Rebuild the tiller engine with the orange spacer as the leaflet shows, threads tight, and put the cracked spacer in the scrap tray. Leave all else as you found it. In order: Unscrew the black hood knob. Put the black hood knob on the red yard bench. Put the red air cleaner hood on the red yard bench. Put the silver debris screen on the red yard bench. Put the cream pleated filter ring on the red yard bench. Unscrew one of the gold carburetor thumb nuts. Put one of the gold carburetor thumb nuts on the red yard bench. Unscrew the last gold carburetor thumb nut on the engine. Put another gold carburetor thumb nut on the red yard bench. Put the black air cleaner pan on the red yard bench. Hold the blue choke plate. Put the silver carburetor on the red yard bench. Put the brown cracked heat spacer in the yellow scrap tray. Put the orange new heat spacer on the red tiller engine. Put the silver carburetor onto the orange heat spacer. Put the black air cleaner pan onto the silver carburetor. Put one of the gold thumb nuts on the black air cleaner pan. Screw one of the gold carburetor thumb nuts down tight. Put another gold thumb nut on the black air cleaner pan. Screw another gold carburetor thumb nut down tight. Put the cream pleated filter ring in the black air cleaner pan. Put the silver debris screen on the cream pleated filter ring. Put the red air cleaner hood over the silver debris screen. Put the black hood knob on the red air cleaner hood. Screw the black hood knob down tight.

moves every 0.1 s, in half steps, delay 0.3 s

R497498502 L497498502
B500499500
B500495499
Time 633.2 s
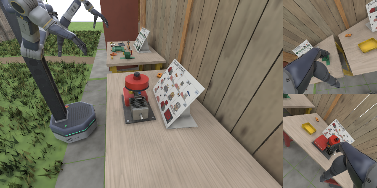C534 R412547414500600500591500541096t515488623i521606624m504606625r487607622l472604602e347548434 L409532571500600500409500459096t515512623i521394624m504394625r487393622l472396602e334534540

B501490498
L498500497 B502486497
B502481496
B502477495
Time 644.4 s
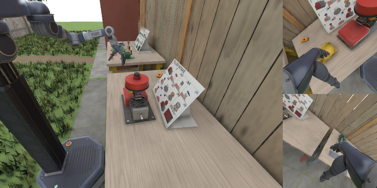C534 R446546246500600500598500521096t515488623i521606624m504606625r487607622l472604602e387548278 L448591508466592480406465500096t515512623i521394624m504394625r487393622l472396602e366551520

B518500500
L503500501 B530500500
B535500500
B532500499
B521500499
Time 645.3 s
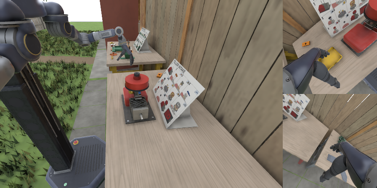C534 R465547250499600500598501521096t515488623i521606624m504606625r487607622l472604602e403548282 L467592512465591480407464501096t515512623i521394624m504394625r487393622l472396602e382551524

hold
hold
hold
hold
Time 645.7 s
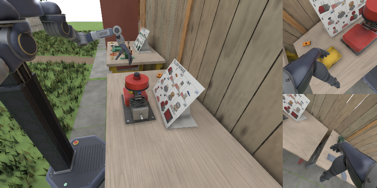C534 R460546248500600500598500520096t515488623i521606624m504606625r487607622l472604602e402548281 L463591511466592480406466501096t515512623i521394624m504394625r487393622l472396602e382551524

hold
hold
Rt500499500i500501500
Rt500494498i500507497m500504498r500502499
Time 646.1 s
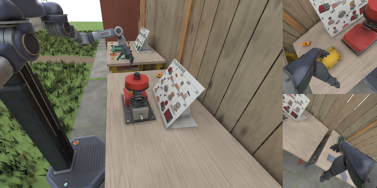C534 R462547249500600500598500521096t515488623i521606624m504606625r487607622l472604602e402548282 L465591512465592480406465501096t515512623i521394624m504394625r487393622l472396602e382551524

Rt500486493i500517491m500512493r500508496l500504497
Rt500481488i500520487m500515490r500514491l499510493
Rt500483486i500518486m500515489r500515489l498517485
Rt499490491i500509491m500513490r500515488
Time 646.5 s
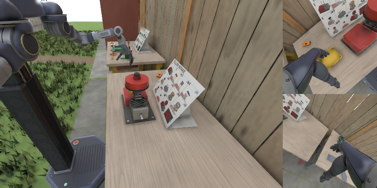C534 R462546249500600500598500521096t515486622i521607624m504607625r487607621l472604602e402548281 L465591511465592480406465501096t515512623i521394624m504394625r487393622l472396602e382551524

Rt500495495i500505494l499508492
Rm500504496r500506495
Rl499504495
Rt500500499l499504495 L499494498501502497500
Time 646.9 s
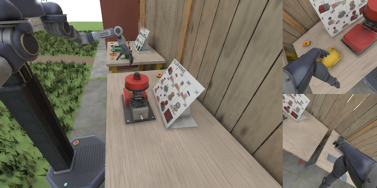C534 R462546249500600500598500521096t515465608i521628609m504626612r487625609l471618591e402548282 L464591511465592480406465501096t515512623i521394624m504394625r487393622l472396602e382551524

Rl499504495 L499484491501504494500
L503468482504508488500
L504452473510514479500
L504442466514518470500
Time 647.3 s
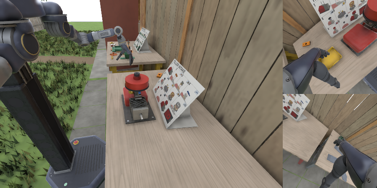C534 R462546249500600500598500521096t515463607i521630607m504630608r487631604l470622587e402548282 L465591511466592481406466502096t515512623i521394624m504394625r487393622l472396602e382551524

L504438462513522465500
L503440465513520468500e478500500
L503450472510516475500e487496501
L503464479506512484500e494496502
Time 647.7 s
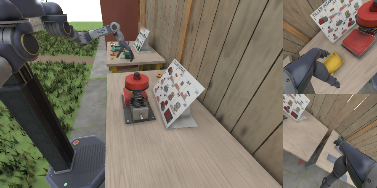C534 R462546249500600500598500521096t515464606i521630607m504630608r487631604l470624584e402548282 L466582506479597490402480509096t515512623i521394624m504394625r487393622l472396602e379551524

L503476486503508491500
L500484493501504494500
L498492497
hold
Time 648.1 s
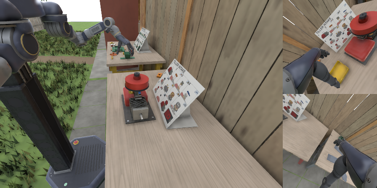C534 R462546249500600500598500521096t515464606i521630607m504630608r487631604l470624584e402548282 L468571500498600499402498521096t515512623i521394624m504394625r487393622l472396602e376551524

hold
hold
hold
Li499500500m500505500r500501500
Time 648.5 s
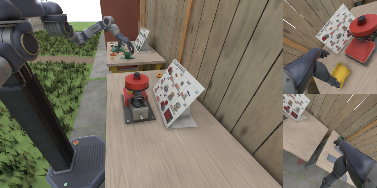C534 R462546249500600500598500521096t515464606i521630607m504630608r487631604l470624584e402548282 L469569499500600500403500522096t515512623i521394624m504394625r487393622l472396602e376551524

Li497500500m500529496r500518501l500505503
Li496500500m501553477r501548490l503533506
Li496500500m502551460r502561461l507560489
Li497500500m502529457r502541450l507555459
Lm501509473r501515460l502526455
Lm500501490l501504474
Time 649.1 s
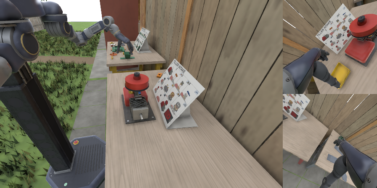C534 R462546249500600500598500521096t515464606i521630607m504630608r487631604l470624584e402548282 L469569499500600500403500522086t515512623i518395624m505428618r488418621l473408608e376551524

Lm500500497l500499491
R499500503t500503503i500497503m500497503r500497503l501496504 L499498498t500497501i500503501r501500498l501500496
R503502512t500510509i500488510m500489510r500488510l502489511 L502498489t500489501i500511501
R506504525500498500500t500511510i500488510m500488510r500488510l502488511 L507500474500502500500t500489501i500512501r500500499
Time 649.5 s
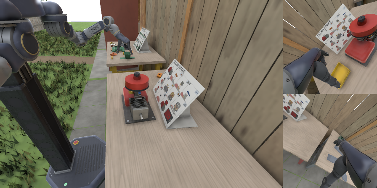C534 R462546249500600500598500521096t515464606i521630607m504630608r487631604l470624584e402548282 L469569499500600500403500522071t515512623i515396624m506456575r490460569l478461564e376551524

R514508543500496500500t500510507i500487509m500487509r500487509l501488510 L514500455500506500500t500488500i500511500
R520512561500494500500t500507504i500487508m500487508r500487508l500489508 L520500439500508500500t500489500i500510500
R526516578500492500500t500505502i500487507m500488506r500488506l500488507 L527500421500512500500t500488500i500511500e556490502
R531518592500490500500t500504502i500488505m500488503r500488504l500491505 L532498406499518498500t500498500i499500500e568486499
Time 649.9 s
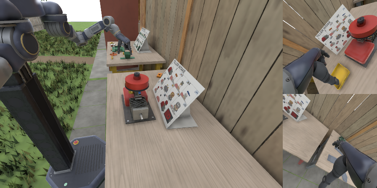C534 R463547251500600500598500521096t515472614i521620615m504621617r487621613l472612597e403550282 L470569496500600500403500523056t515503625i515407626m506456574r490460566l479461560e378550524

R533518600502488499500t500505503i500488502m500488501r500489501l500491504 L535498399499520498500t500493500i500505500m500500499r500500499l500500499e578490492
R534520602502488499500t500508505i500491501m500489501r500487500l500496502 L536500396500522500500t500496500m500501500r500499500l500500499e587486487
R534520602500486500500t500508504i500488500m500487501r500488500l500496502 L534500395500522500500i500503500l500499500e590488478
R534520602500484500500t500512503i500494500m500494500r500494500e515522516 L536498396499522498500t500501500i500501500l500500501e589488471
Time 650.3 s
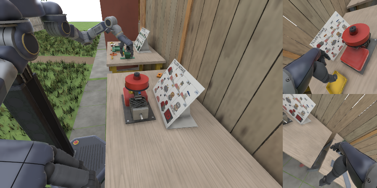C534 R469551268500600499596501527096t515480619i521604624m504605625r487605621l472597606e406558286 L476569479500600500405500532039t515491624i515417626m506456574r490460566l479461560e390549524

R534520602502484499500t500511502i500495500m500495500r500496500e508512509 L534498397499522498500t500494500i500508499m500500499r500500499l500500499e584486465
R534520602502486499500t500511501e515512512 L532500398499520498500t500499500i500501500m500499500r500501500l501500500e583486459
R534520602502486499500t500502500i500498500m500499500e516504506 L530502407499516498500t500495500i500503500
R534520602502484499500t500506501i500495500m500497500e520502506 L528506418499514498500t500501500i500497500l500500501
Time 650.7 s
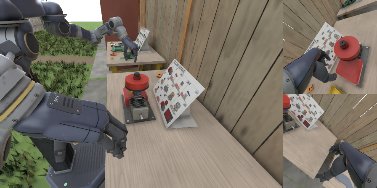C534 R478555290500600499593501537085t515490624i521590625m504590625r487591621l472591609e411565291 L484569455500600500412499548034t515487624i515420626m506457574r490459566l479461560e410546519

R534518602502484499500t500504500i500499500m500499500e534506512 L521512437499510498500
R534520602502486499500t500503500i500501500e542508518 L515520453499506498500t500501500
R533520600500488500500t500501499m500501500 L509530473
R532518598500488500500t500498500 L501538490
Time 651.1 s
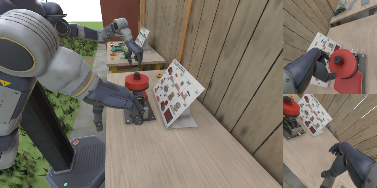C534 R486560313500600499588500547073t515500625i521587625m504588625r487589621l472591609e414566292 L492570434500600500419500559029t515484625i515424626m506456574r490460566l479461560e427543510

R529516589502490499500t500506500i500496500m500498499 L497532499
R524514578501492497500t500502500i500501500m500501500 L497522502t500496500i500503500
R518510562501494497500t500504500i500499500m500499500 L497512502t500494500i500510500
R514508548t500499499i500502500m500501500 L497506502i500505500
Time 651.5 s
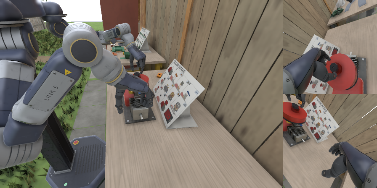C534 R494565334499600500583501556070t515503625i521588625m504588625r487589621l472591609e424567296 L494576427500600500421500561031t515485625i515422625m506456574r490460566l478461560e430546505

R510506534500498500500t500499500 Lt500495500i500505500
R505504523t500499500m500501500 Lt500496500i500504500
R503502512 Lt500499500
Lt500496499i500504499m500500499l501500499
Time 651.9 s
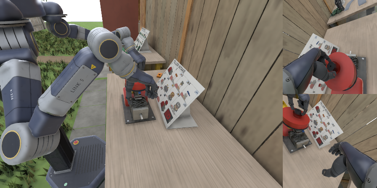C534 R499568349500600500580500560066t515506625i521587625m504587625r487589621l472591609e431568301 L494580427500600500421500561023t515480625i515429626m506456574r490460566l478461560e429548505

R498498501 Lt500489497i501510497m500500497r500500497l501500497
Lt501483496i502516496
R497498502 Li502515496m500500497r500500497l501500497
Lt502482496i502516496m500500497r500500497l501500497
